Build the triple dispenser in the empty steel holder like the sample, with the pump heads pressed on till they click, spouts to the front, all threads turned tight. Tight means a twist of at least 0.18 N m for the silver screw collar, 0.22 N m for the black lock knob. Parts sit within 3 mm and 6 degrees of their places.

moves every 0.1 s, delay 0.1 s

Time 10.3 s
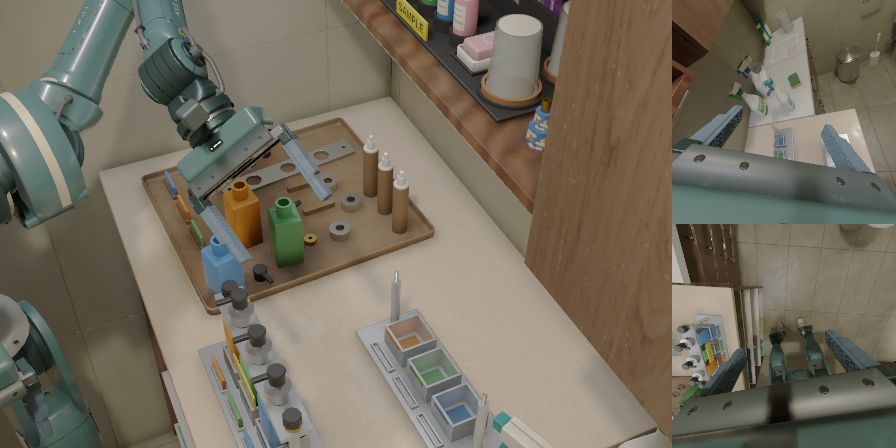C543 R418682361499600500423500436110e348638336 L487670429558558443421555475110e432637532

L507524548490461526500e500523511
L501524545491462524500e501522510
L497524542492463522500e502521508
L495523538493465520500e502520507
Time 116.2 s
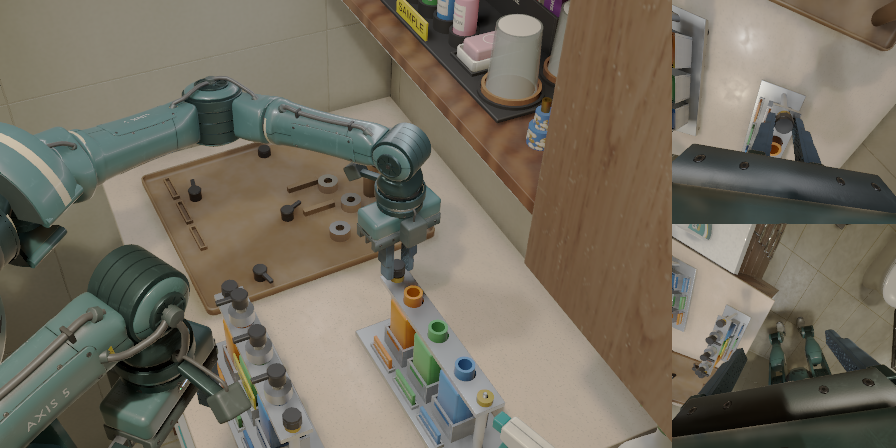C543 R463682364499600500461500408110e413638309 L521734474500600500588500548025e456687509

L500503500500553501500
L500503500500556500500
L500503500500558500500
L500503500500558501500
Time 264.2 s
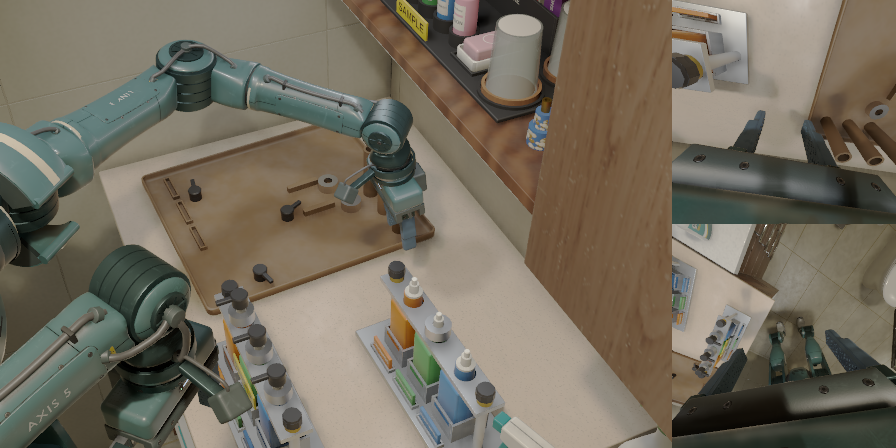C543 R463682365499600500461500408110e413638309 L523742504513599505463500593051e444677520

L479516552502486496500
L479516552502486497500
L480516551502486497500
L479516551503486497500
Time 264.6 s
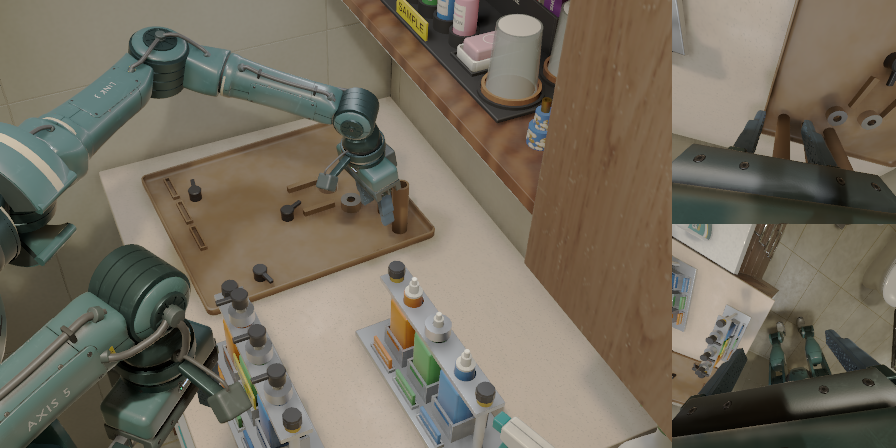C543 R463682365499600500461500408110e413638309 L514749525516598511445500584051e434675525

L481513545503488497500
L485511537502490498500
L490507525501493498500
L495504512501497499500
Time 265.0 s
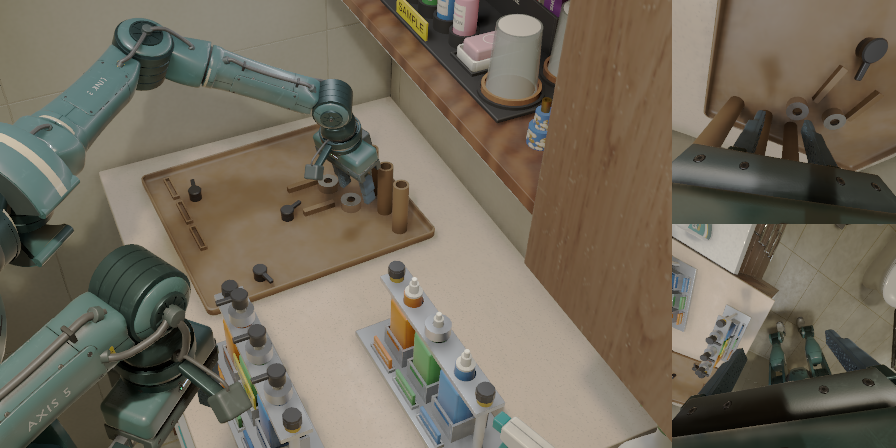C543 R463682365499600500461500408110e413638309 L507755544517597517431500572051e428674528

L498501505
hold
hold
hold
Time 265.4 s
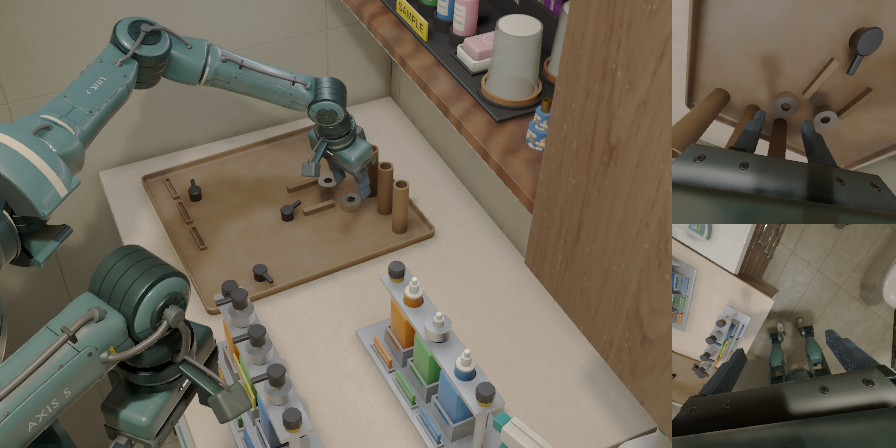C543 R463682365499600500461500408110e413638309 L505756548518597518429500571051e427673528

hold
hold
L501501499
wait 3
L499508501500499500500
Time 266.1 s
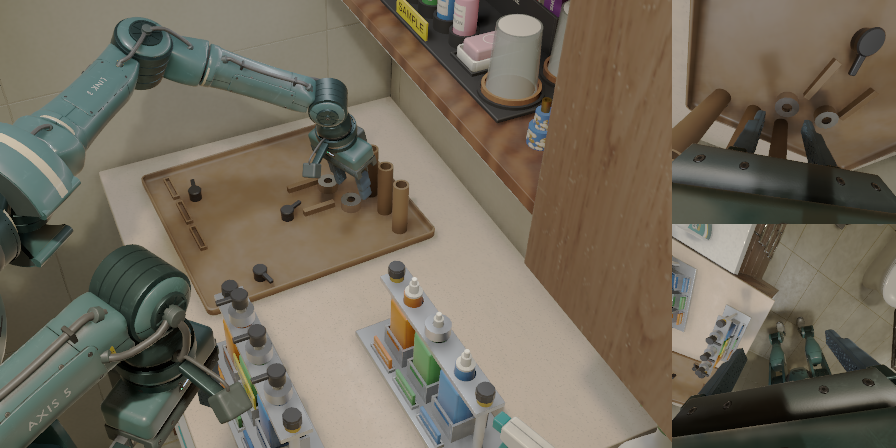C543 R463682365499600500461500408110e413638309 L506756547518597518429500571051e428673528

L499516501
L499521501
L500519501
L499513501
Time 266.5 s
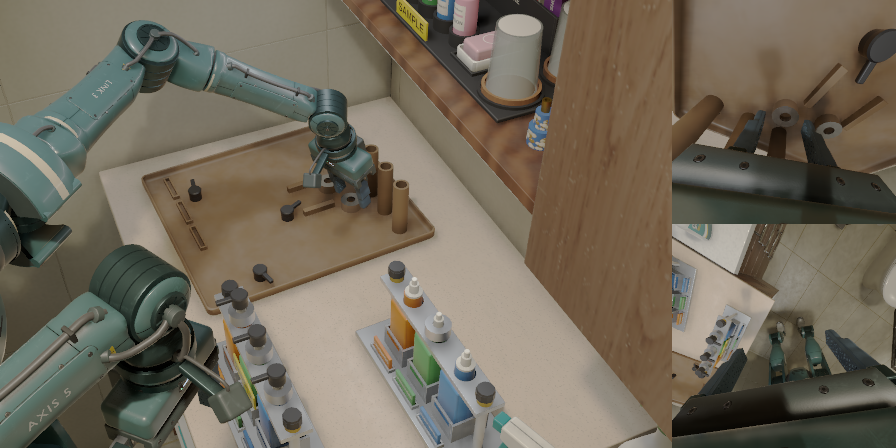C543 R463682365499600500461500408110e413638309 L505763548518597518428500570051e430674527

L500507500
hold
hold
hold
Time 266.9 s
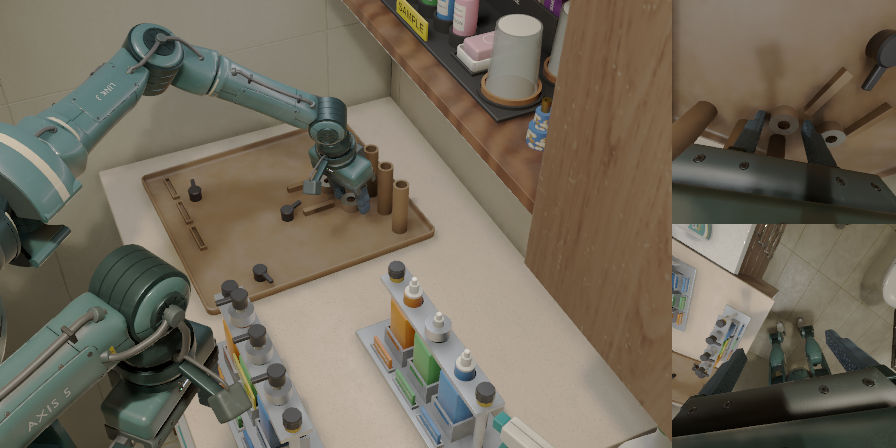C543 R463682365499600500461500408110e413638309 L505765548518597518429500570051e431675527

L500500500500500500477
hold
hold
hold
hold
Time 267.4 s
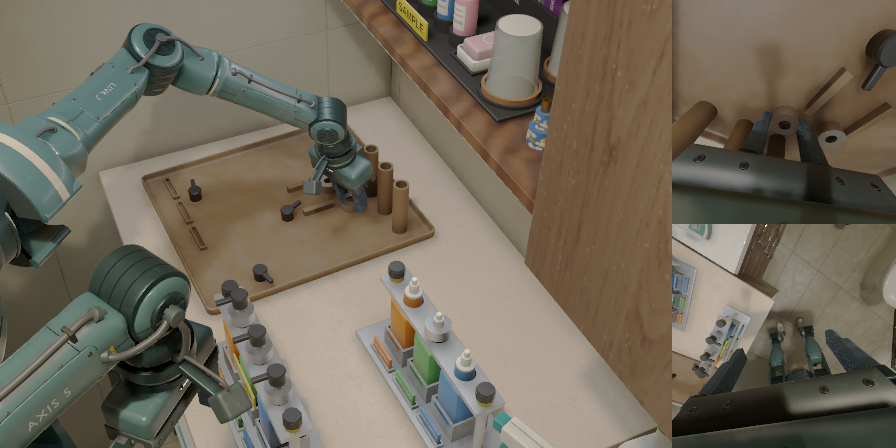C543 R463682365499600500461500408110e413638309 L505765548518597518429500570036e431675527

hold
hold
L500500500500500499490
hold
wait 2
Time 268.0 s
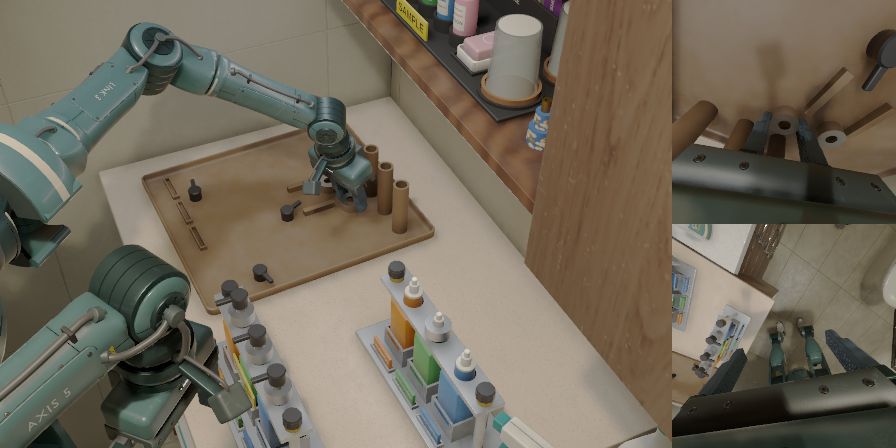C543 R463682365499600500461500408110e413638309 L505765548518597518428500570036e431675527

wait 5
L500486498
L502473492
L508467476499499500500e492498504
L514470460500498501500e500502501
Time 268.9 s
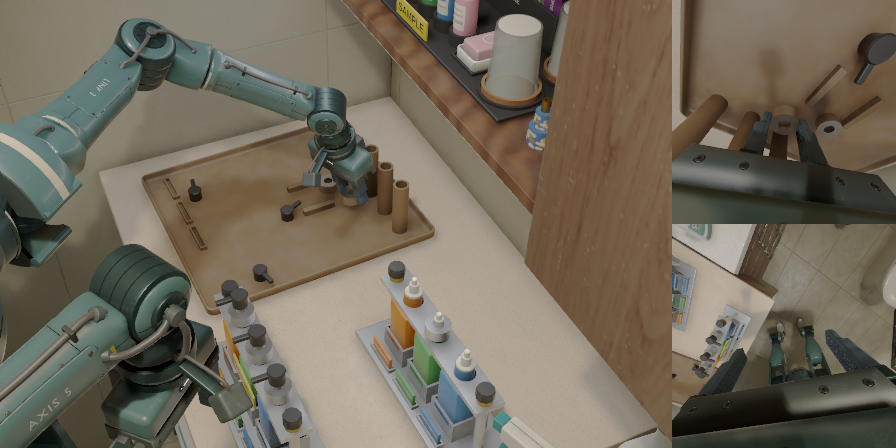C543 R463682365499600500461500408110e413638309 L506758546518597518428500570036e429674528

L518473450500498501500
L519475448500498500500
L518476449500498500500
L518476449500498500500
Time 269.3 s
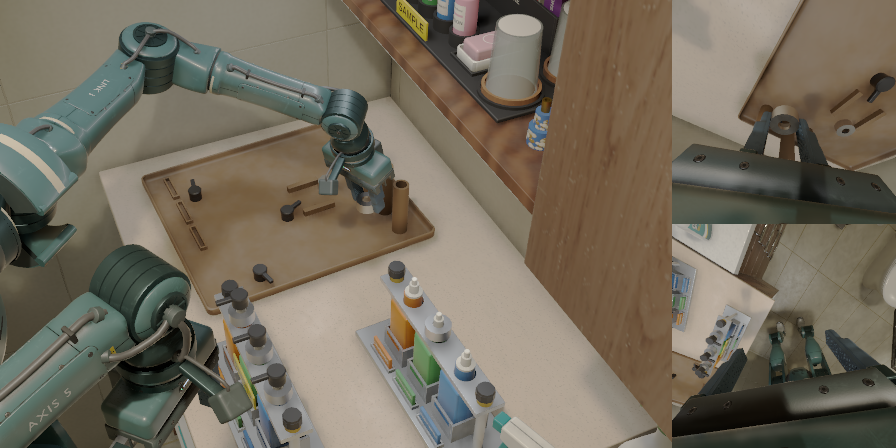C543 R463682365499600500461500408110e413638309 L513747525518597519426500568036e431675527

L518476449500498500500
L518476449500498500500
L518476449500497500500
L518475448e531499481
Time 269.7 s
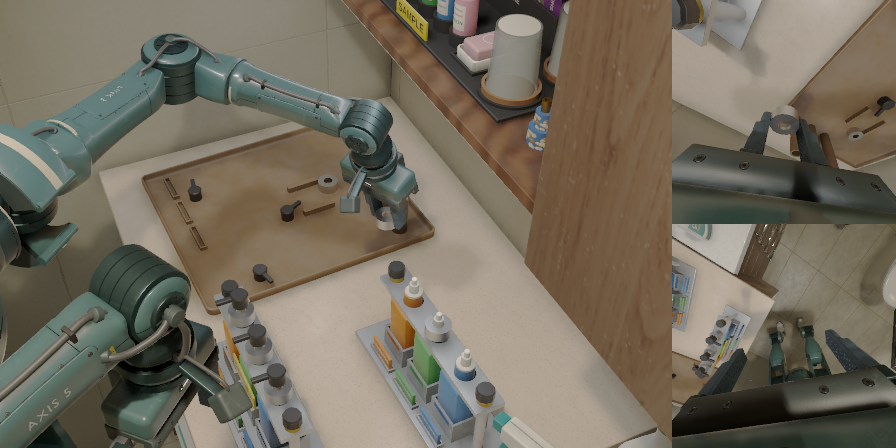C543 R463682365499600500461500408110e413638309 L520737504517597520424500565036e440677522

L517476449500498500500e532497478
L518476448500498500500e533496474
L517479448
L518480447
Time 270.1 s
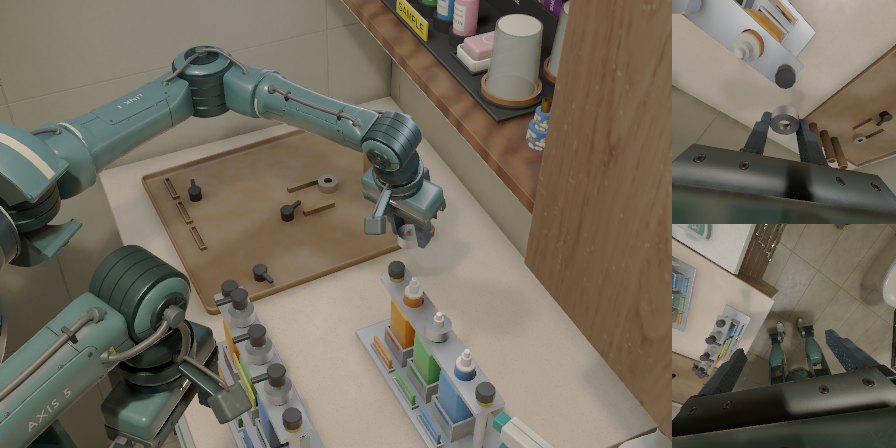C543 R463682365499600500461500408110e413638309 L528727483516597521422499563036e453676513

L517484446
L517488444500502499500
L517492443500503499500
L516495444500504500500
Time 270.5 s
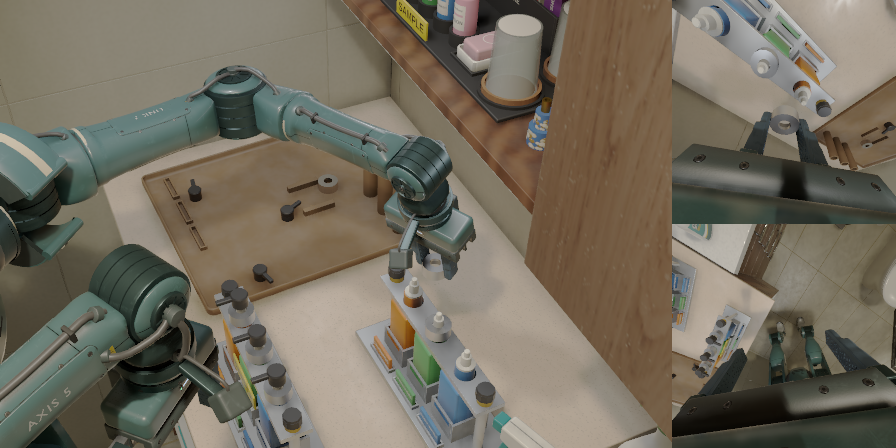C543 R463682365499600500461500408110e413638309 L535721460517596521423500564036e466675498

L515500443500504500500
L514506446500505499500e518499457
L511510455499504499500e514501463
L508510468499503500500e508501473
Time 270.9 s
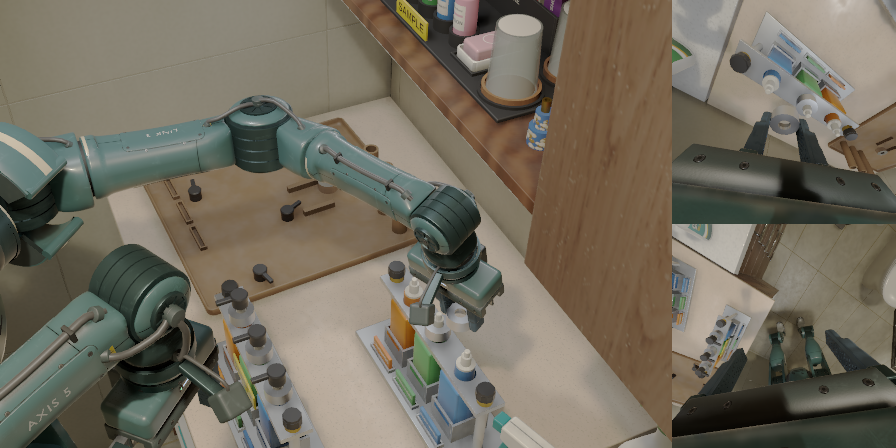C543 R463682365499600500461500408110e413638309 L540721440518596520427499568036e476675479

L504510483500502500500
L502509494
L500510500
L500509501
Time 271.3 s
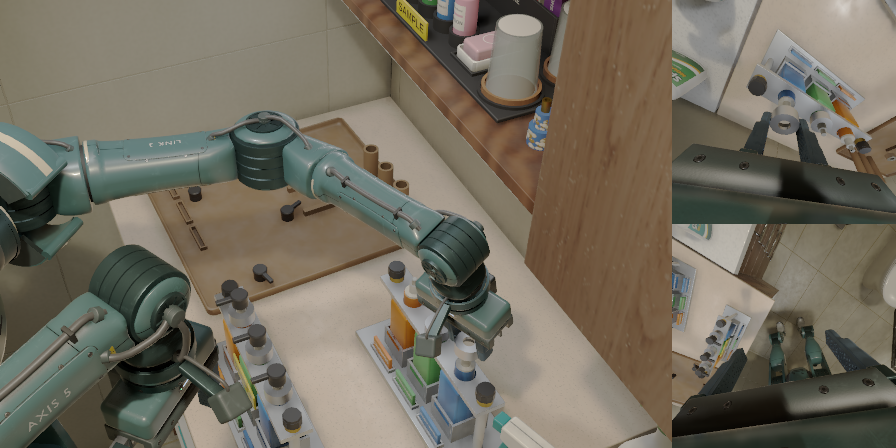C543 R463682365499600500461500408110e413638309 L542726431518596519429500570036e478676472

L500507501
L500504500
L500502500
hold
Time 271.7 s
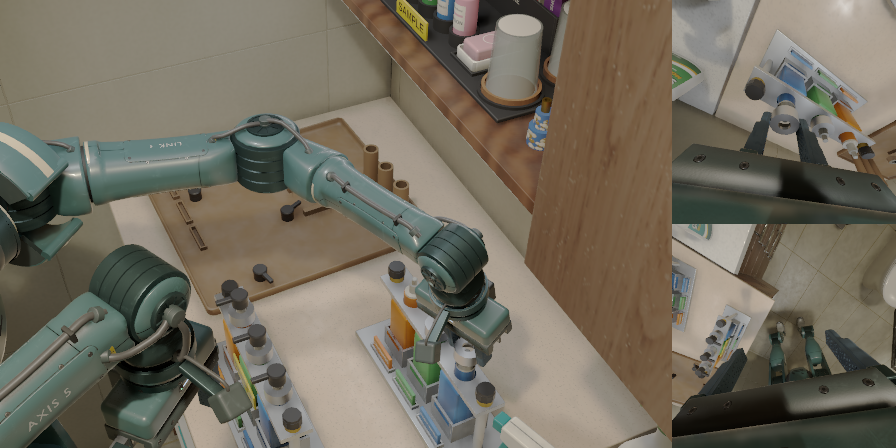C543 R463682365499600500461500408110e413638309 L542728431518596519429500570036e478677472

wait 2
L500502500
L499504500
L499506500
L500506500
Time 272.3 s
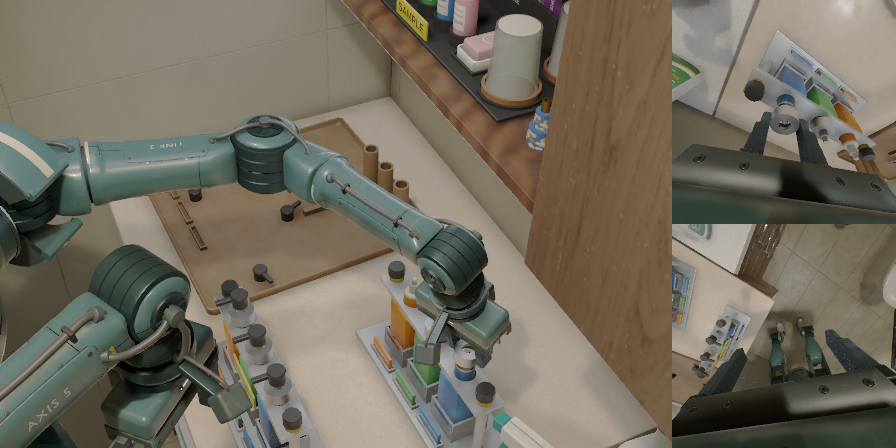C543 R463682365499600500461500408110e413638309 L542729431518596519429500570036e478677472

L500506500
L500505499
L500504499
L500502500
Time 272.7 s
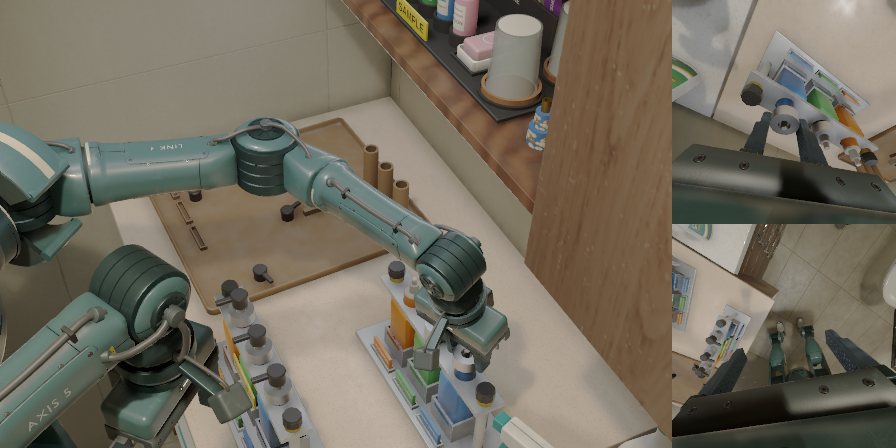C543 R463682365499600500461500408110e413638309 L542731431518596519429500570036e478679472

L500501500
hold
L500500500
hold
L500500500499500500500
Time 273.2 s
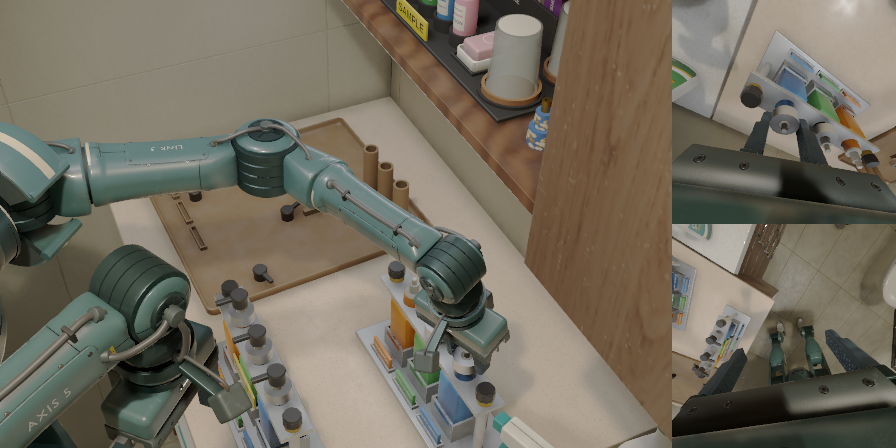C543 R463682365499600500461500408110e413638309 L542732431518596519429500570036e478679472

L500500500497500502500
L500501501495500505500
L501501501494500507500
L500502500494500506500
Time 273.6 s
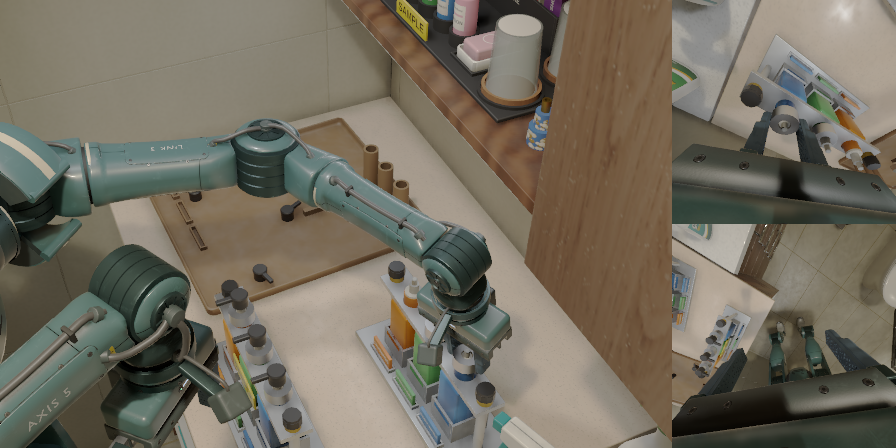C543 R463682365499600500461500408110e413638309 L542732431514598514429500570036e478679472

L500502500496500503500
hold
L499501500
L498501499
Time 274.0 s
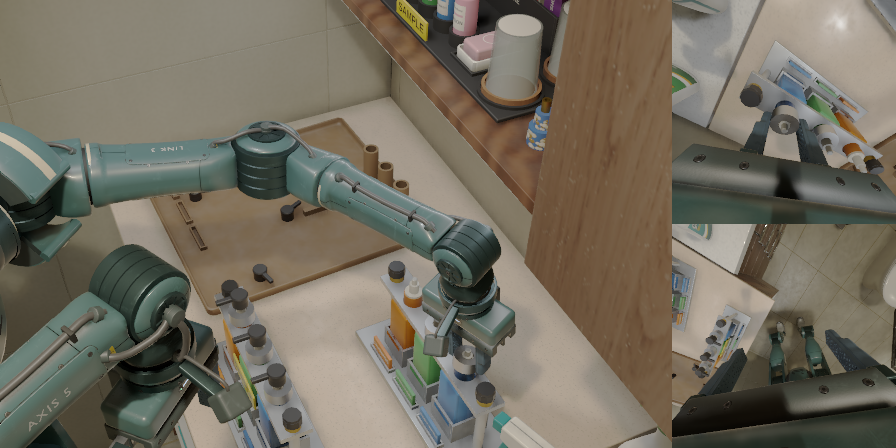C543 R463682365499600500461500408110e413638309 L542733431510599510429500570036e478680472

L499501499501500500500
L500501500503500498500
L501501500506500495500
L501500500508500492500
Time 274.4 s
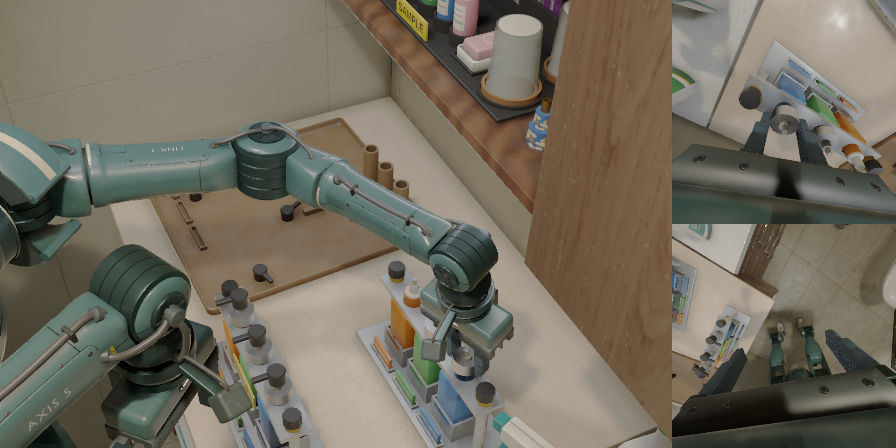C543 R463682365499600500461500408110e413638309 L542733431512599512429500570036e478680472

hold
L500500500502500497500
hold
hold
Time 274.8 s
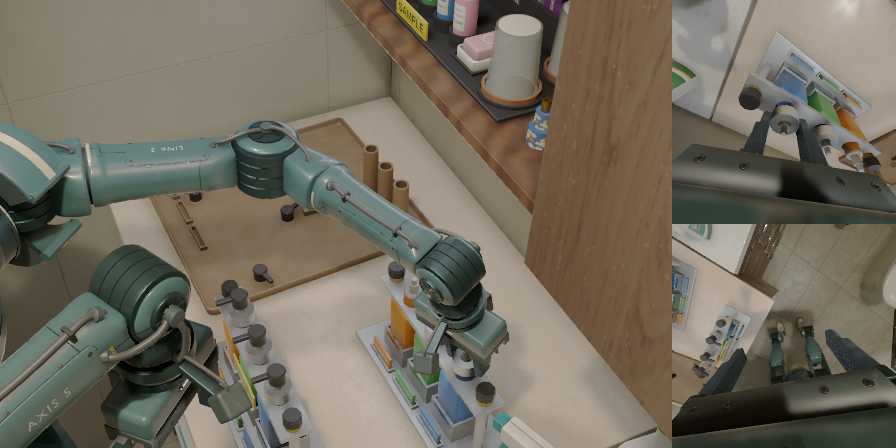C543 R463682365499600500461500408110e413638309 L542733431519596519429500570036e478680472

L500501500
L500503500
hold
hold
L500502500500500500510
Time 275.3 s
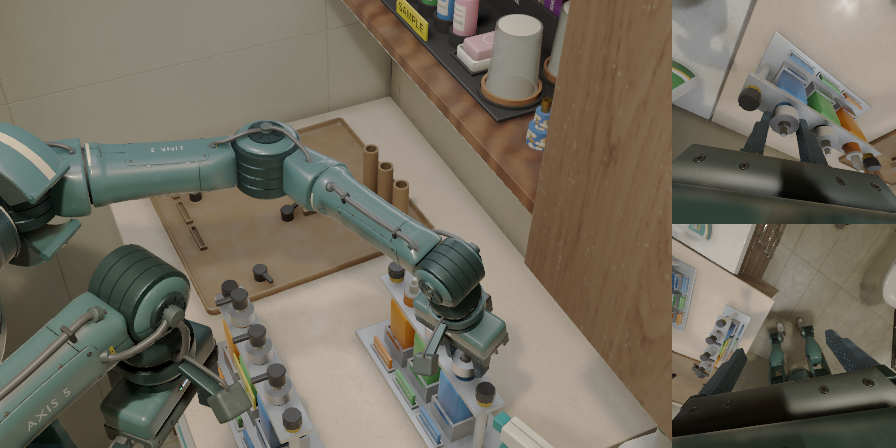C543 R463682364499600500461500408110e413638309 L542734431519596519429500570036e478680472

L500502500500500500507
hold
hold
L500500500499496501500
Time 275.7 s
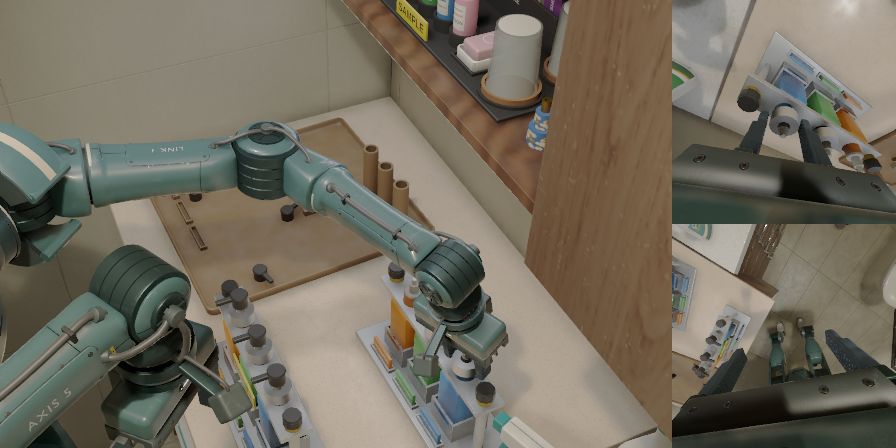C543 R463682365499600500461500408110e413638309 L542734431518596519429500570043e477680472

L499500500498488502500
L499500500497479502500
L498499500496472503500
L498499500494467503500
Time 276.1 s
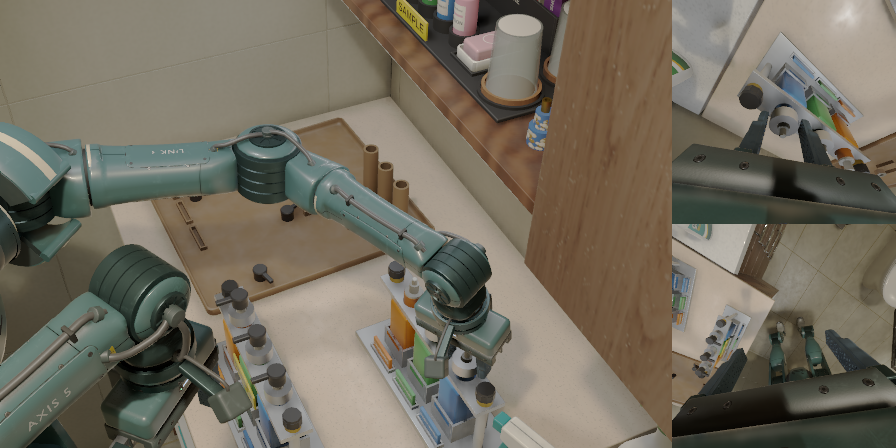C543 R463682365499600500461500408110e413638309 L542734431513597519419500558043e478680470

L498499499494466502500e502499490
L498500499494466501500
L499499499496466501500
L499500500497465500500
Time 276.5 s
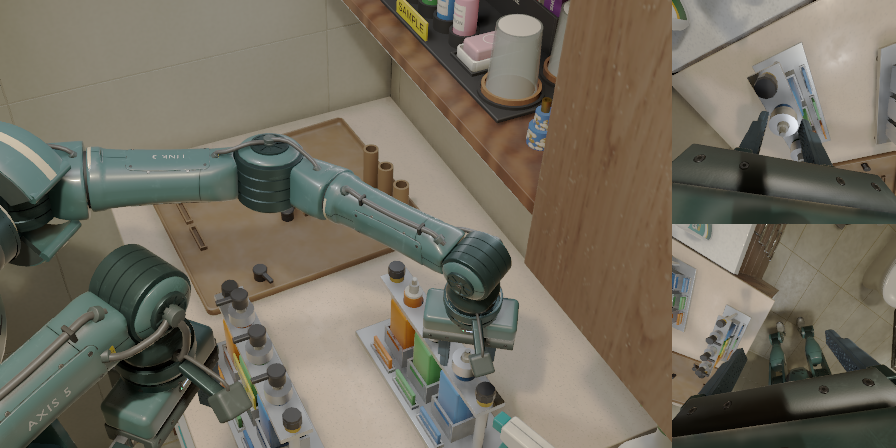C543 R463682365499600500461500408110e413638309 L541734431502599515401500514043e479680466

L499500499498465500500
L499501500498465499500
L499500499498466499500
L499500500499465499500e501498499
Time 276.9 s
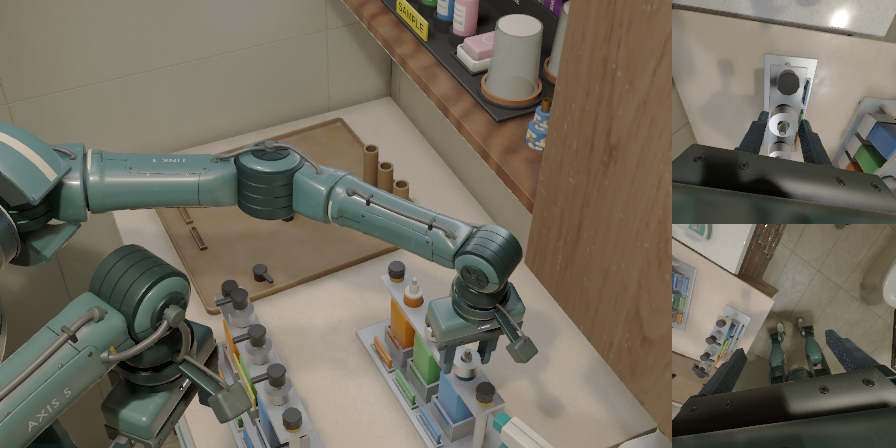C543 R463682365499600500461500408110e413638309 L541734430496599510406500465043e479681464

L500500499499465499500
L500500499499465499500
L500500499498466499500
L500501500499466499500
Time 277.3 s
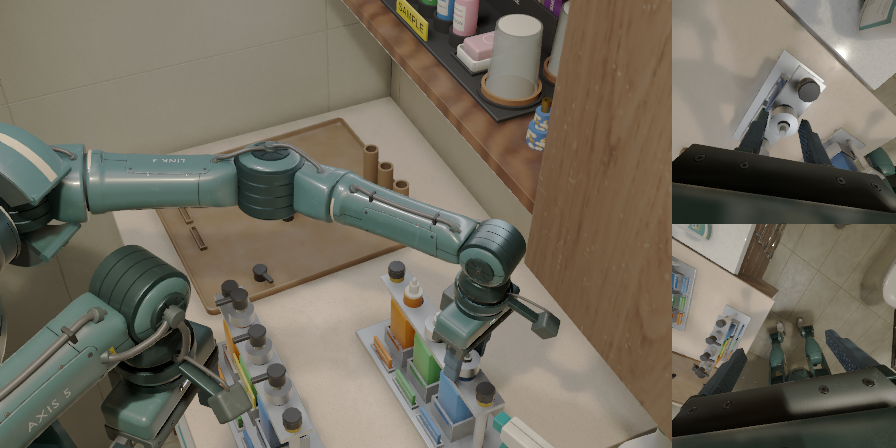C543 R463682364499600500461500408110e413638309 L540734430493600506435500424043e479681463

L500501500499465498500
L501500499500465498500
L501500499500465498500
L500500498500465499500e499498505
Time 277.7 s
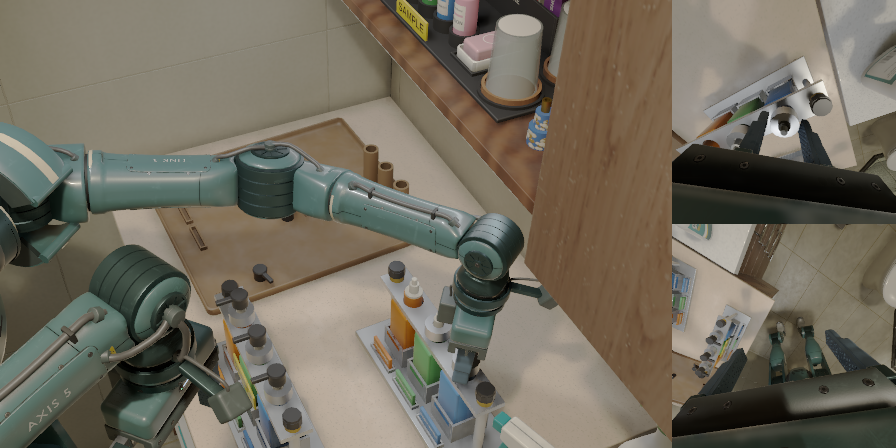C543 R463682365499600500461500408110e413638309 L541734430493600501480500402043e479683465

L500500500500466498500
L501499500500465498500
L501500500500465498500
L501501500500465499500
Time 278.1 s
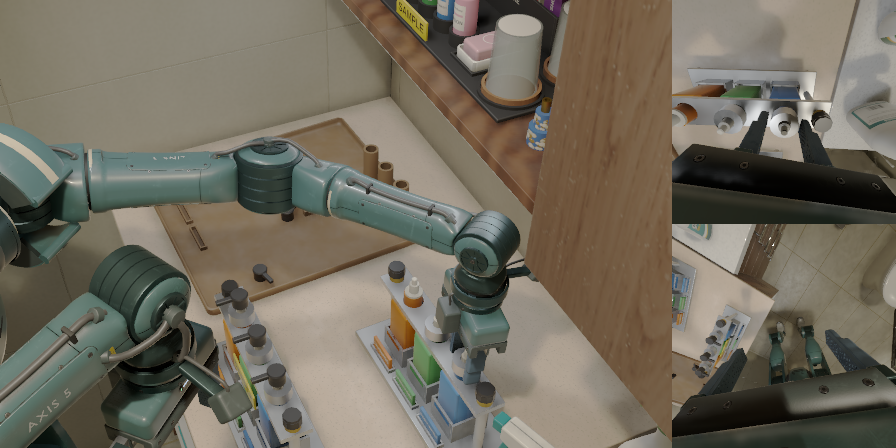C543 R463682365499600500461500408110e413638309 L541734430496600499529500404043e478683468

L501501500501466499500
L501500500501465499500
L500500500501466499500
L500500501501469499500
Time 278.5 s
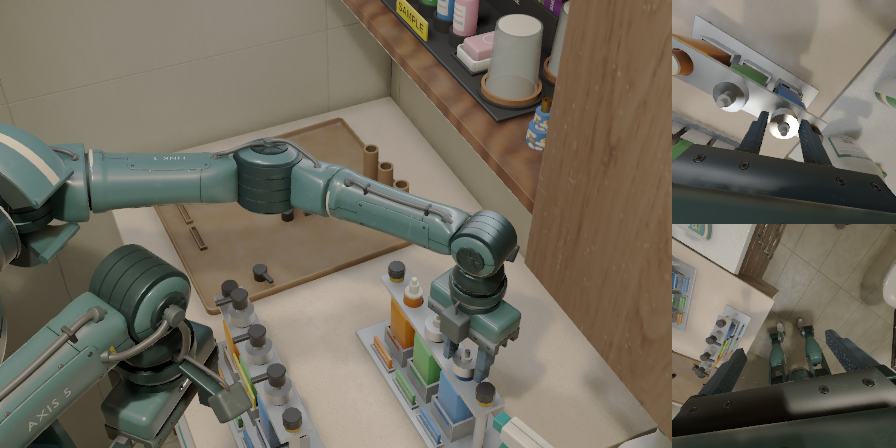C543 R463682365499600500461500408110e413638309 L541734430498600498571500430043e478684469

L500500501501476499500
L500500500501484499500
L500500500501491500500
L500500500500496500500
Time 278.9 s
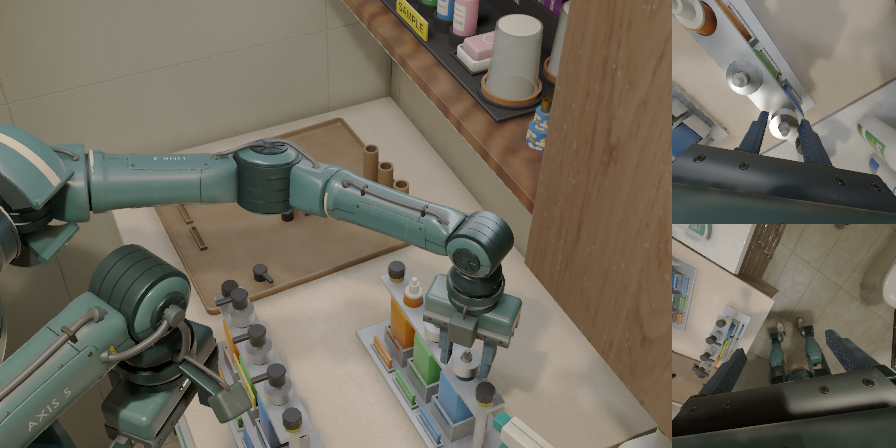C543 R463682365499600500461500408110e413638309 L541734430500600500591500459043e478685470

hold
hold
hold
L500501500500500500485
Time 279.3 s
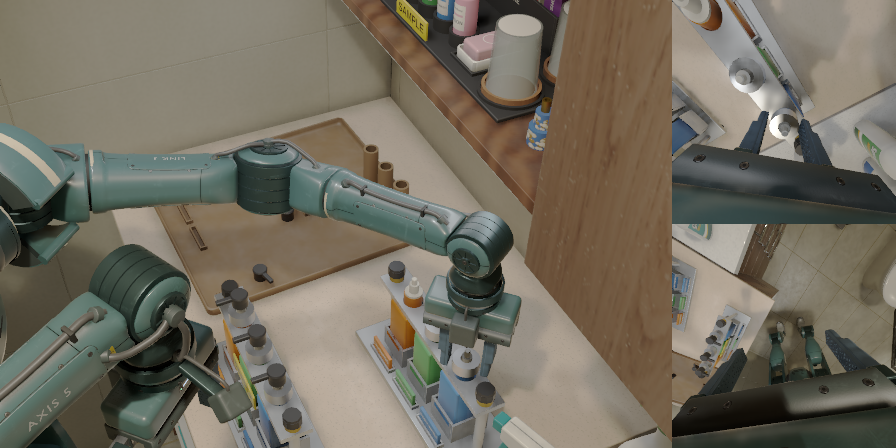C543 R463682365499600500461500408110e413638309 L541734430500600500593500463043e478685469

hold
hold
L500500500
L500500500500503500500
L500500500500516500500e500497501
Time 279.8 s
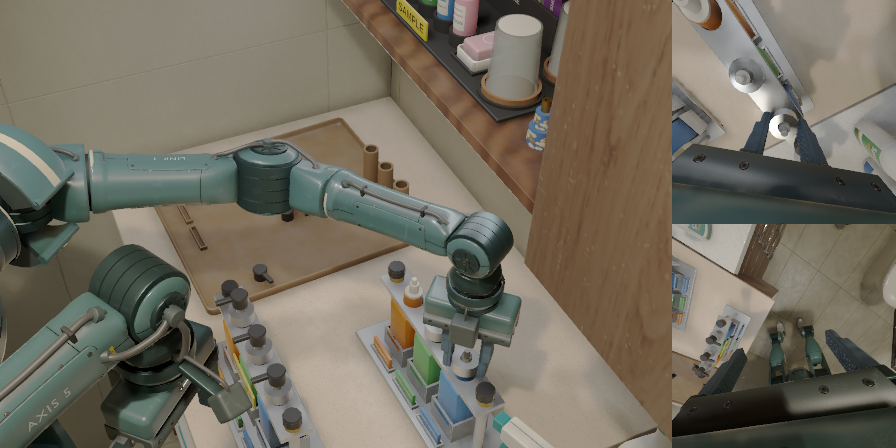C543 R463682365499600500461500408110e413638309 L541734430500600500593500463036e478685469

L500500500500531500490
L501500500500544500500
L501500500500550500500
L500500500500554500500
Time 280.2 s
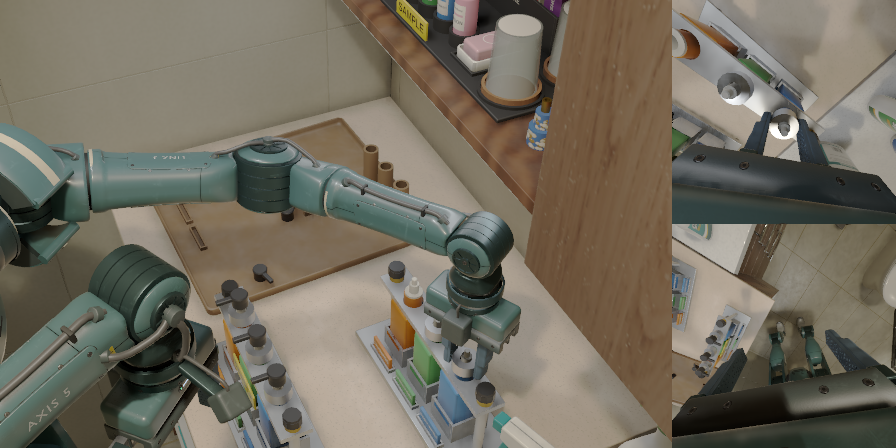C543 R463682365499600500461500408110e413638309 L541734430499600500572500430036e478684469

L500500500500555499500e500496503
L500500500500555499500
L501500500500554500500
L501500500500555500500
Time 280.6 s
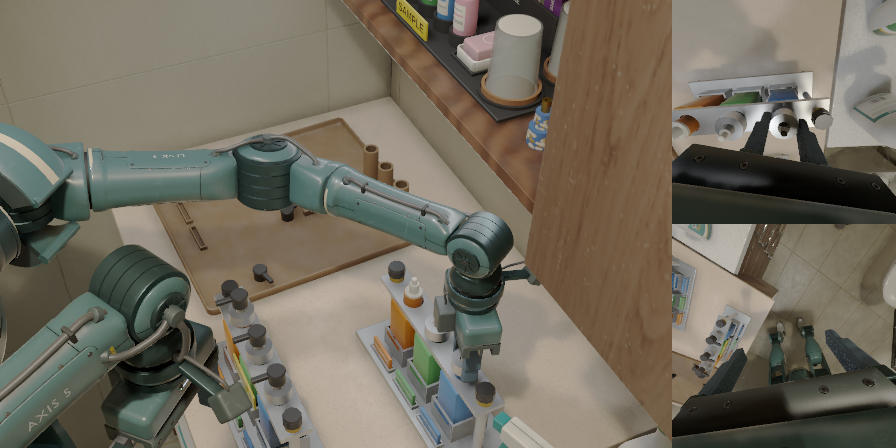C543 R463682365499600500461500408110e413638309 L541734430499600499503499400035e478683470

L501500500500556499500
L500500500500556499500e500495503
L500500500500555499500
L501500500500554500500
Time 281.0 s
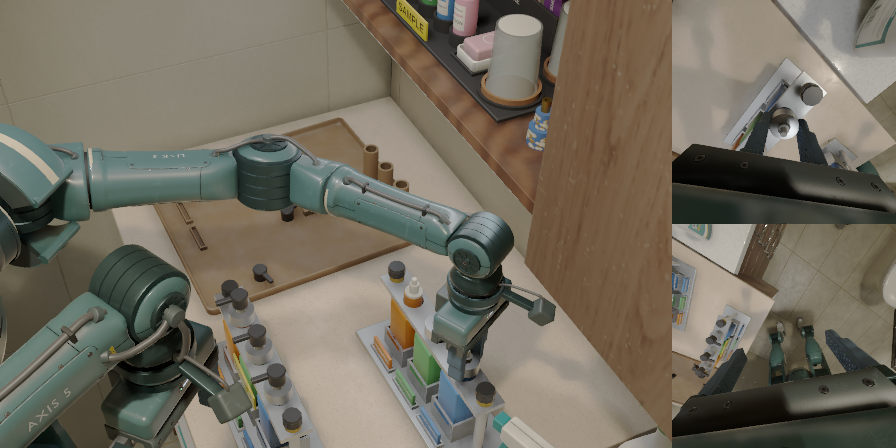C543 R463682365499600500461500408110e413638309 L541734430499600500431499428035e478683470

L501500500500555500500
L500500500500555499500
L500500500500555499500
L501500500500556499500
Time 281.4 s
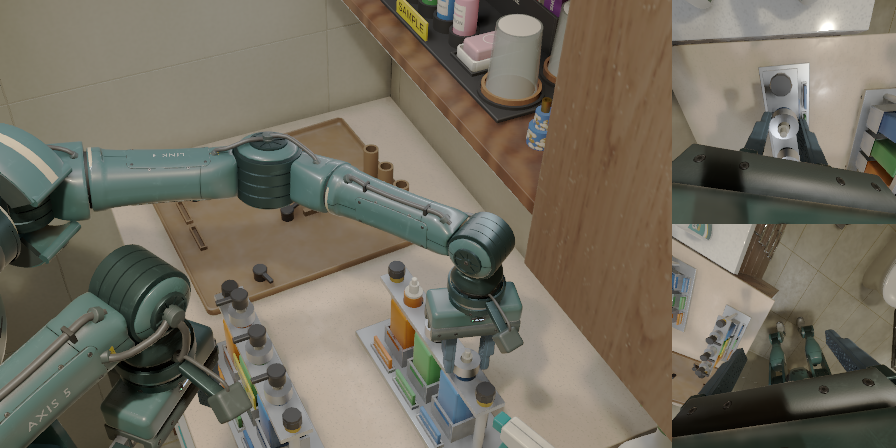C543 R463682364499600500461500408110e413638309 L541734430499600500400499497035e478682470

L501500499500555500500e500496499
L501500499500555500500
L500500500500555499500
L500500500500556499500
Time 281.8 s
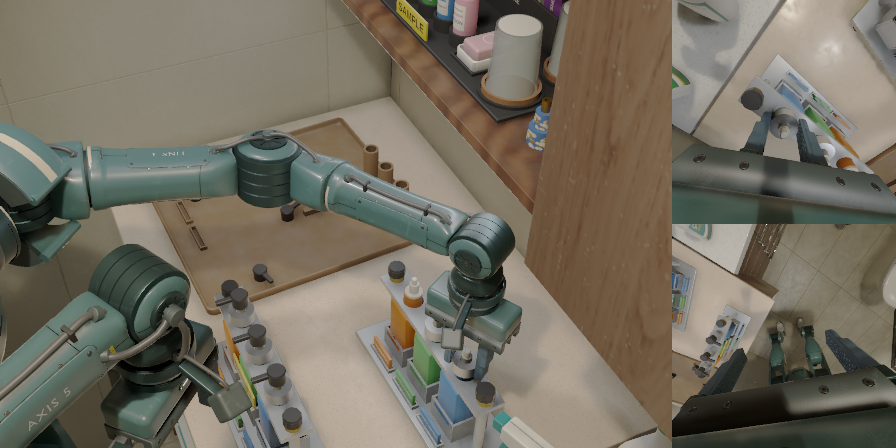C543 R463682365499600500461500408110e413638309 L541735430499600500428499569035e478681469

L500500500500555500500
L501500500500555500500
L500500500500552500500e500496501
L500500500500541499500
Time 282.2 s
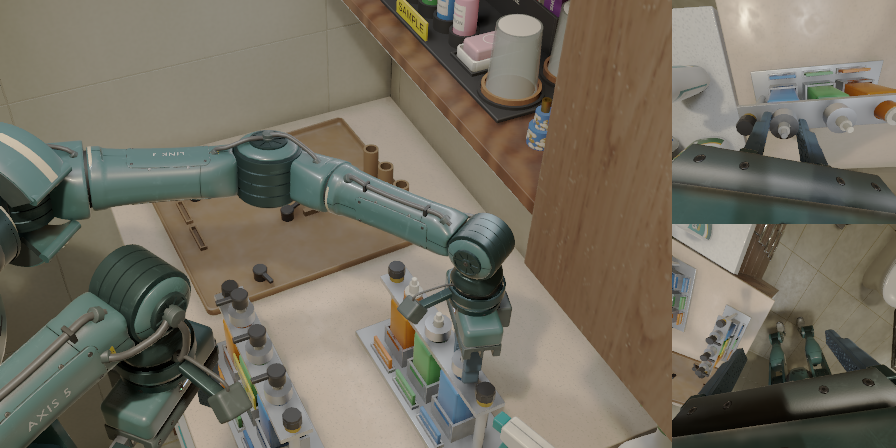C543 R463682364499600500461500408110e413638309 L541735430499600500497500600035e478682470

L500500500500526499500
L501500500500512500500
hold
hold
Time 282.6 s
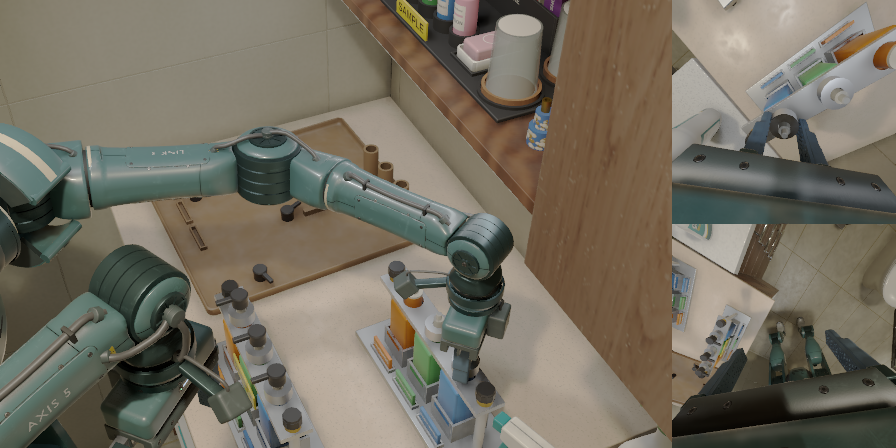C543 R463682365499600500461500408110e413638309 L541735430499600500539500592035e478681470

hold
L500500500500500500510
L500500500500500500508
hold
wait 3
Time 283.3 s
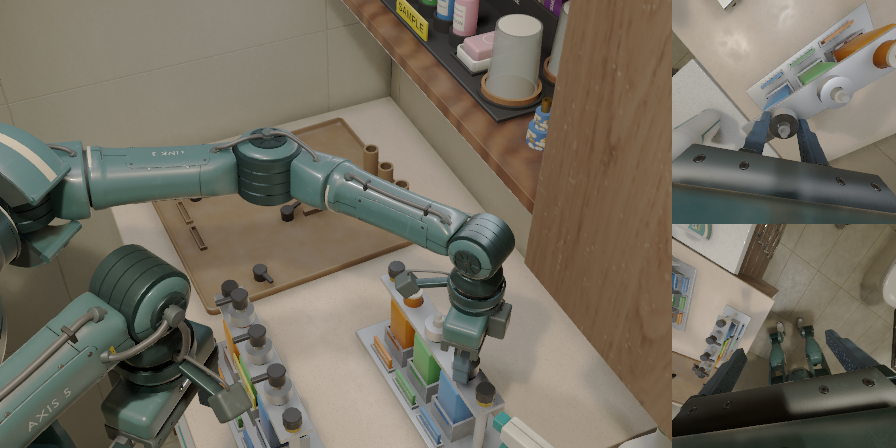C543 R463682365499600500461500408110e413638309 L541735430499600500539501592042e478681470

L500500500500492500500
L500500500500477500500
L500500500500462500500
L500500500500452500500
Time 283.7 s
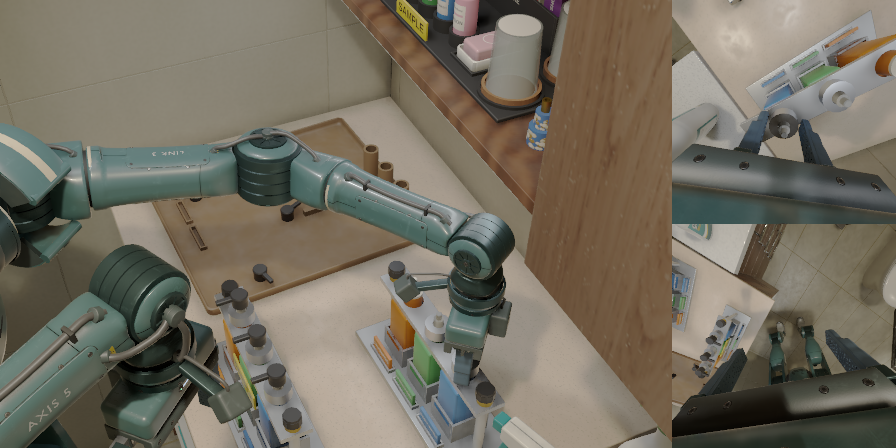C543 R463682365499600500461500408110e413638309 L541735430499600500525500597043e478681470

L500500500500447500500
L500500500500445500500e500500500
L500500500500445500500
L500500500500445500500
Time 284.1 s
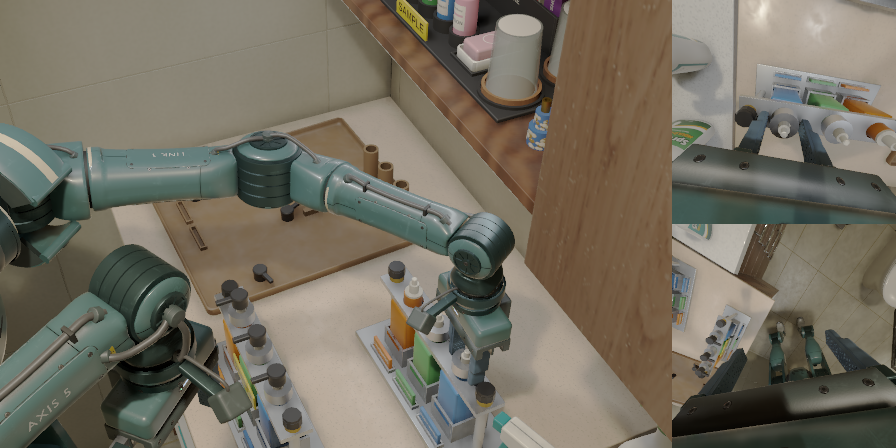C543 R463682365499600500461500408110e413638309 L541735430499600500455500589043e478682470

L500501500500445500500
L500500500500446500500e500500500
L500500500500445500500
L500499500500445500500
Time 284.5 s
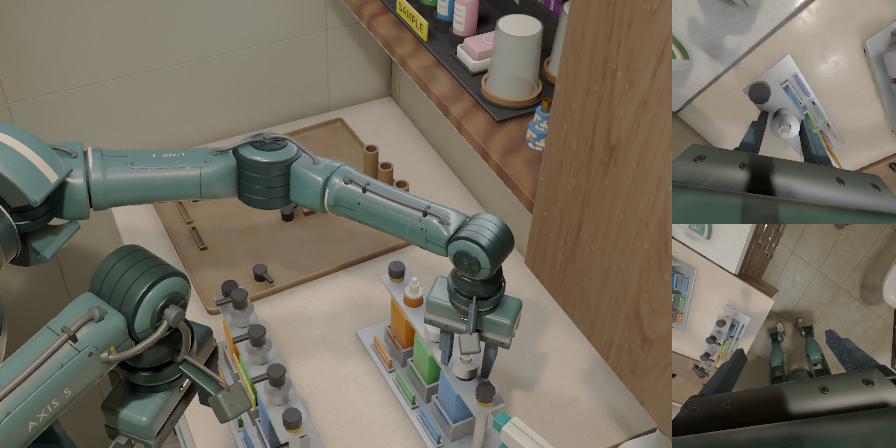C543 R463682365499600500461500408110e413638309 L541735430500600500405500532043e478682470

L499500500500445500500
L500500500500446500500e499500501
L500501500500445500500
L500500500500445500500
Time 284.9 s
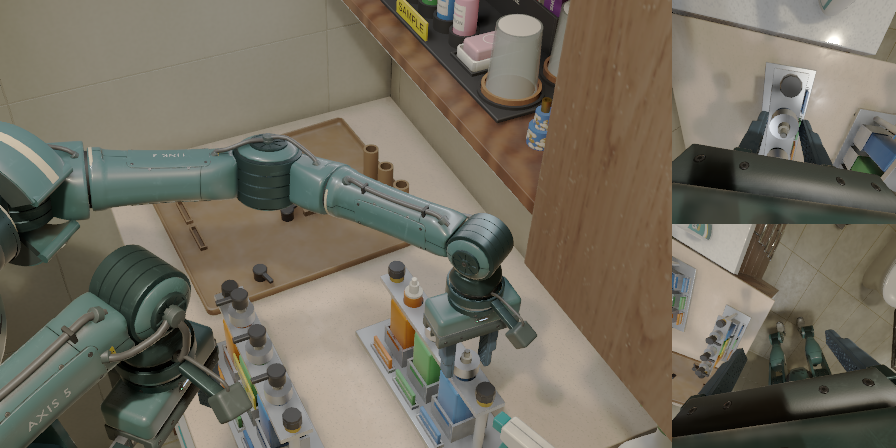C543 R463682365499600500461500408110e413638309 L541735430500600500410500456043e478683470

L500500500500445500500
L500500500499445500500e500500501
L500500500499446500500
L500500500500445500500
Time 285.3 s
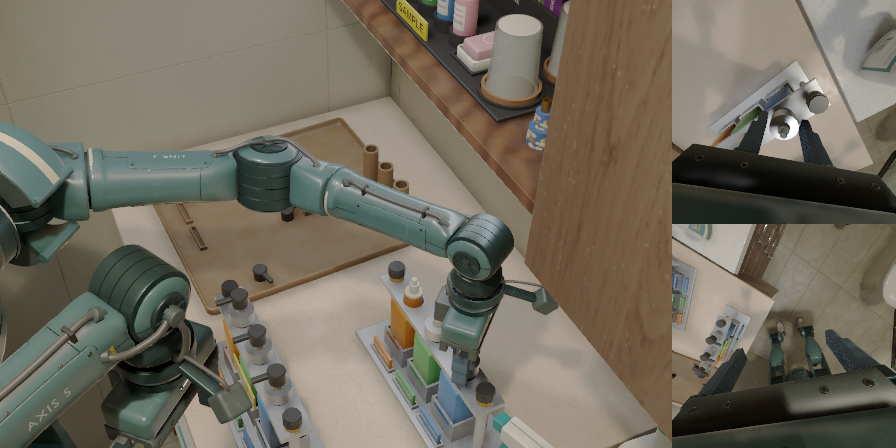C543 R463682364499600500461500408110e413638309 L541735430500600500468500405043e478683470

L500500500500445500500
L500500500500445500500e500500500
L500500501500453500500
L500500500500468500500
